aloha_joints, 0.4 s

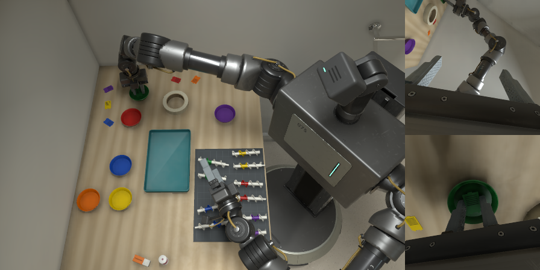R joints 110 44 128 73 42 27 84, 342 -752 23, 0 0 -100, -88 48 0, 27. L joints 65 15 -72 110 -23 10 -2, 392 -172 280, -25 -97 0, 28 -8 96, 110. Torso joints 684. Base. Camera 625 158 1251, -26 -40 -88, -78 62 -5
[1.143, 0.262, -1.249, 1.915, -0.396, 0.178, -0.031, 1.00, 1.926, 0.776, 2.227, 1.277, 0.732, 0.478, 1.460, 0.25, 0.684, 0.000, 0.000, 0.000]

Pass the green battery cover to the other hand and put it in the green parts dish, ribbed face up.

[1.143, 0.261, -1.249, 1.913, -0.396, 0.180, -0.031, 1.00, 1.901, 0.784, 2.249, 1.263, 0.726, 0.469, 1.463, 0.00, 0.684, 0.000, 0.000, 0.000]
